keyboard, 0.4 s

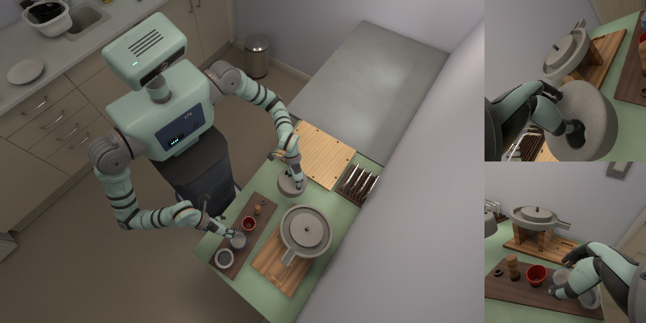R -85 927 184, 38 86 33, 66 0 -75, 48, tips 13 9 104, 18 70 106, 3 70 105. L 184 948 365, 0 100 0, -49 0 87, 26, tips 13 -15 104, 14 -69 105, 6 -38 53. Base. Camera 1876, -3 90 44, 100 4 0

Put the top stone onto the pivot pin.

L> a3 r44 s23 e13 x15
